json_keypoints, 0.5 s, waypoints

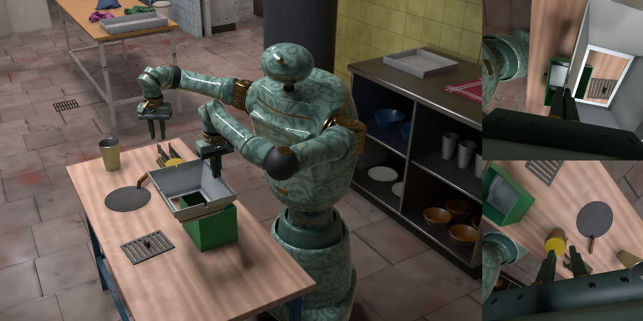R 455 -332 290, 0 0 -100, 68 -73 0, 26. L 437 -19 260, 1 1 -100, 97 -25 1, 2. Base. Camera 1276 1130 1111, -55 -67 -49, -76 65 -4
{"right": {"points": [454.7, -331.9, 409.6, 439.1, -314.6, 289.6, 470.6, -348.6, 289.6]}, "left": {"points": [435.8, -19.8, 380.2, 448.1, -21.9, 260.4, 426.7, -16.3, 260.1]}, "base": [0.0, 0.0, 0.000]}

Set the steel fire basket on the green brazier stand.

{"right": {"points": [454.4, -332.1, 409.7, 438.9, -314.9, 289.7, 470.4, -348.9, 289.7]}, "left": {"points": [354.4, -61.2, 363.7, 366.9, -63.5, 243.9, 347.3, -59.1, 243.5]}, "base": [0.1, 0.1, 0.000]}
